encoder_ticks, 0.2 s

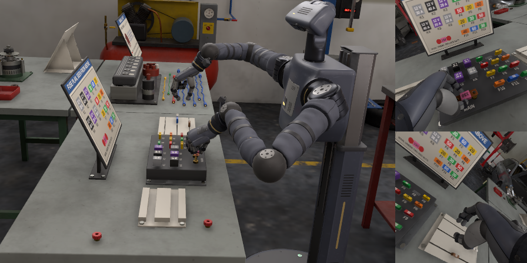R joints 95 78 -85 126 -113 74 -125, 480 -320 984, 0 0 -100, 100 -7 0, 23, tips 14 28 124, 24 66 125, 6 65 125, -10 40 66, -22 39 60. L joints 61 41 -72 129 39 -76 88, 456 38 888, -4 -38 -93, -100 4 2, 6, tips 16 -32 124, 16 -62 125, 7 -45 63, -10 -43 56, -22 -42 51. Torso joints 630. Base. Camera 657 1616 1554, -12 -93 -35, -99 11 5
3128,2939,1076,3485,760,2895,625,23,14,28,124,24,66,125,6,65,125,-10,40,66,-22,39,60,2738,2520,1230,3516,2492,1181,3054,6,16,-32,124,16,-62,125,7,-45,63,-10,-43,56,-22,-42,51,630,0,0,2048

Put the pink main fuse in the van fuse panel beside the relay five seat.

3127,2939,1075,3485,759,2895,625,23,15,28,124,24,66,125,6,65,125,-10,40,66,-22,39,59,2740,2522,1226,3517,2490,1184,3057,0,17,-44,120,17,-50,121,6,-45,63,-10,-43,56,-21,-41,52,630,0,0,2048
